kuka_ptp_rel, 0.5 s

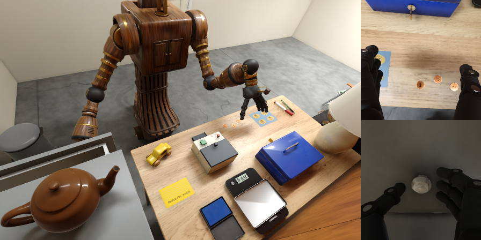R joints 12 38 47 -8 32 -46, 660 -629 68, 100 -7 0, 7 100 0, 50, tips 0 -35 145, 23 33 146, 0 33 146, -23 33 146. L joints 43 0 101 0 -109 90, 697 237 310, 57 0 -82, 0 -100 0, 126, tips 0 76 145, 23 -74 147, 0 -74 147, -23 -74 147. Torso joints 538. Camera 1033 -450 916, -54 38 -75, 47 88 11

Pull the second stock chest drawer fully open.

R: PTP_REL {A1 2.71, A2 -0.83, A3 -2.96, A4 -2.44, A5 0.89, A6 0.83}
R: GRIP(50.5)
